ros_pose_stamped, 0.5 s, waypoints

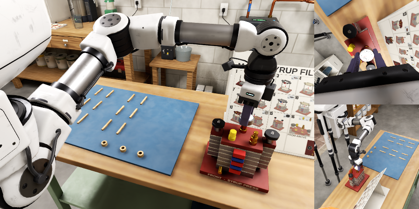R 647 -371 198, 1 0 -100, 98 -21 1, 39. Base. Camera 130 -317 567, 76 32 -57, 37 -93 -3
pose: {position: {x: 0.6469, y: -0.3711, z: 0.1980}, orientation: {x: 0.778, y: 0.628, z: 0.005, w: 0.001}}
gripper: {position: 0.0386}
base: {forward: 0.0000, left: 0.0000, turn_left: 0.000}

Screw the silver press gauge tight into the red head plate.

pose: {position: {x: 0.6462, y: -0.3713, z: 0.1977}, orientation: {x: 0.902, y: 0.432, z: 0.005, w: 0.002}}
gripper: {position: 0.0257}
base: {forward: -0.0005, left: 0.0001, turn_left: 0.000}
